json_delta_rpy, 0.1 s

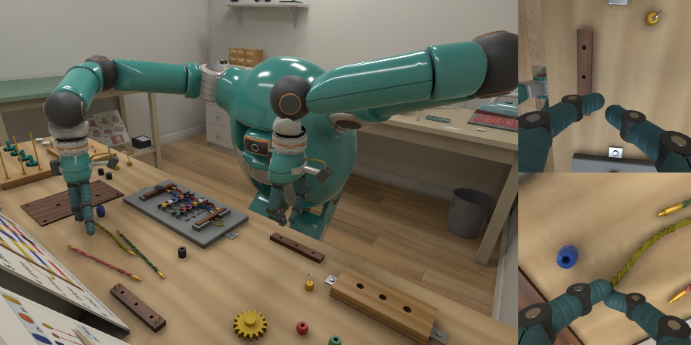R 581 -156 28, 3 6 -100, 46 89 6, 40, tips 0 -3 141, 12 102 130, -12 6 143. L 381 243 93, -7 0 -100, 100 0 -7, 48, tips 0 9 145, 12 -9 146, -12 -103 128. Base. Camera 851 517 434, -73 -54 -42, -60 80 4

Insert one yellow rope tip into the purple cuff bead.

{"right": {"position": {"x": -0.3, "y": 1.5, "z": 13.4}, "rotation": {"roll": 0.0, "pitch": 0.0, "yaw": -0.5}, "grip": 0.20}}
